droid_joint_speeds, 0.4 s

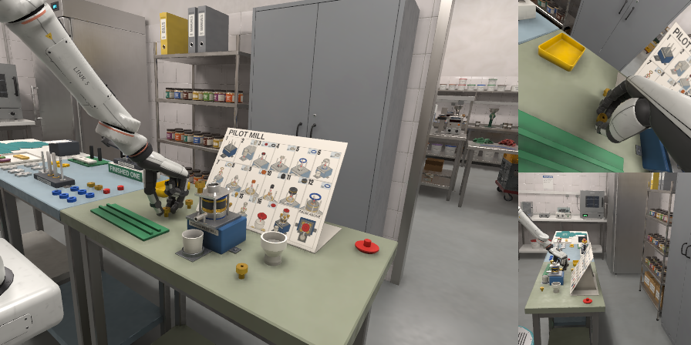R joints -11 3 136 -72 13 78, 548 79 30, 1 -1 -100, 100 -9 1, 16, tips 22 47 176, 34 84 178, 9 85 177, -14 58 83, -30 58 75. Torso joints 514. Base. Camera 3 -631 371, 80 55 -25, 57 -82 5

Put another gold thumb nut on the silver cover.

[0.08, -0.15, -0.03, 1.12, -0.03, -1.31, 0.99, 0.000, 0.000, 0.000, 0.000, 0.000, 0.000, 0.000, 0.000, 0.000, -0.001, 0.002, -0.003, -0.001, 0.000, -0.003, 0.000, 0.000, 0.000, 0.000]
